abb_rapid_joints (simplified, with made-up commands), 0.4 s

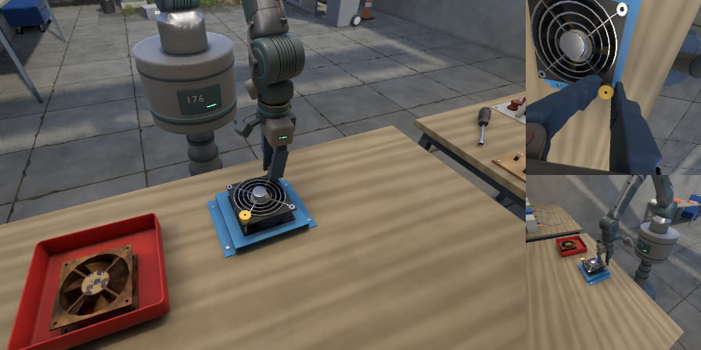R joints -7 46 99 -1 36 -76, 595 63 80, -1 -1 -100, -99 11 1, 22. Torso joints 254. Camera 1027 -148 503, -67 30 -68, 40 92 1
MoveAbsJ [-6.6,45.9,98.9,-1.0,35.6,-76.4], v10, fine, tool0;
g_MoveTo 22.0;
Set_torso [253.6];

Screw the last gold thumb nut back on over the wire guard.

MoveAbsJ [-7.1,46.3,97.8,0.1,35.7,-24.0], v30, fine, tool0;
g_MoveTo 0.0;
